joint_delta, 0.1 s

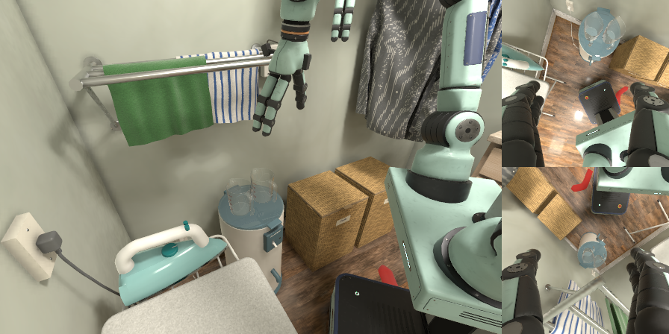R joints -16 3 1 68 -81 147 -141, 432 -311 1389, 0 0 -100, 0 100 0, 152, tips 0 -92 177, 15 90 178, -15 90 178. L joints -32 21 0 86 -43 90 77, 543 37 1222, 12 -11 -99, -36 -93 6, 152, tips 0 92 177, 15 -91 178, -15 -91 178. Torso joints 512. Camera 423 614 1425, 30 -79 -53, -94 -33 -4

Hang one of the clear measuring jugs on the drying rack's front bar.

R500501500500500501499500 L548530520548568331462500
